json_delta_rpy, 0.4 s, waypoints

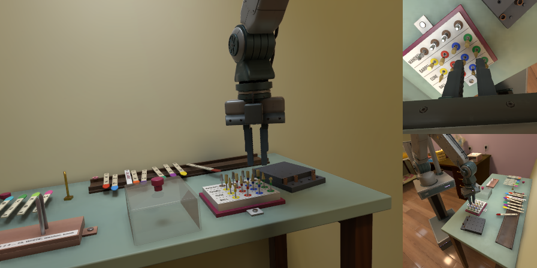R 550 162 83, 0 0 -100, -10 -100 0, 15. Camera -25 176 232, 97 16 -16, 15 -99 -8

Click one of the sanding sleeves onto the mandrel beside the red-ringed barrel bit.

{"arm": {"position": {"x": 33.3, "y": -57.7, "z": -10.8}, "rotation": {"roll": 0.1, "pitch": 0.0, "yaw": 24.4}}}
